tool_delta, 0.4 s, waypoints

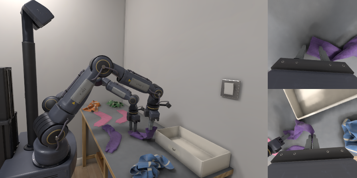R 108 342 848, -4 98 19, 19 20 -96, 3. L 10 453 1057, 0 100 0, 53 0 -85, 46. Base. Camera 1231, 1 14 99, 100 -4 0

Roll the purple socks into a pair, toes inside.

R500500500500500500497 L500501505
